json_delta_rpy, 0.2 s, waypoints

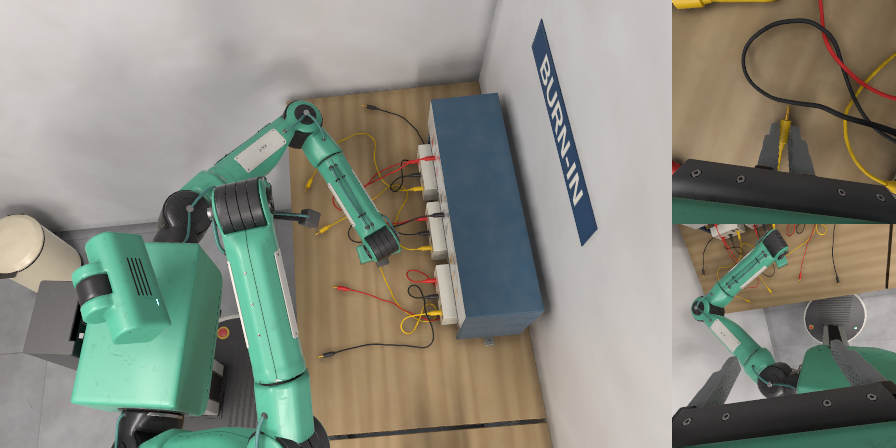R 315 146 650, -3 26 -97, 11 -96 -26, 110. L 492 324 17, -8 22 -97, 94 33 0, 11. Base. Camera 529 -246 1611, -9 38 -92, 100 5 -8

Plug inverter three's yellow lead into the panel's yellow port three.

{"right": {"position": {"x": -0.2, "y": 0.0, "z": 0.0}}, "left": {"position": {"x": 7.0, "y": -10.3, "z": 1.4}, "rotation": {"roll": 0.0, "pitch": -0.1, "yaw": 0.0}, "grip": 0.00}, "base": {"forward": 0.1, "left": 0.0, "turn_left": 0.0}}
